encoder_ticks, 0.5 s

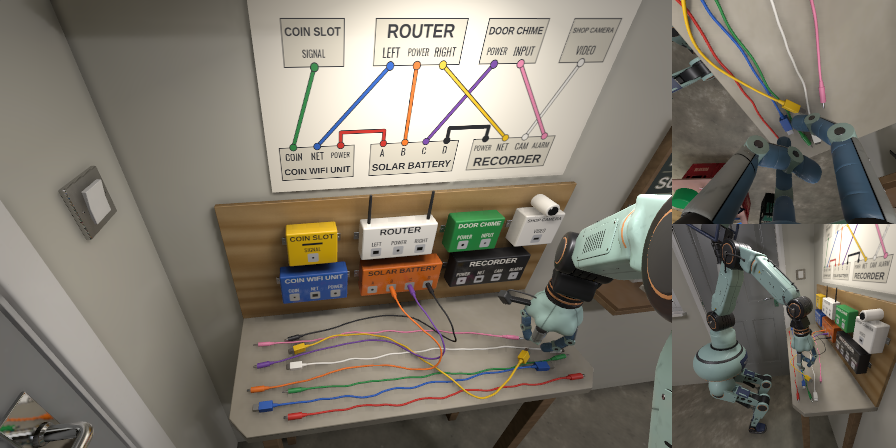R joints 33 24 99 7 46 22, 411 -284 844, 3 -4 -100, 51 -86 5, 28, tips 0 28 103, 16 9 147, -17 10 147. Torso joints 159. Base. Head -8 34. Camera 69 198 1428, 82 -11 -56, -13 -99 0
2427,2318,3172,2126,2567,2296,28,0,28,103,16,9,147,-17,10,147,159,0,0,2048,1962,2436

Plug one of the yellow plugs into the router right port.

2441,2355,3108,2126,2595,2285,28,0,28,103,16,9,147,-17,9,147,159,0,0,2048,1963,2437
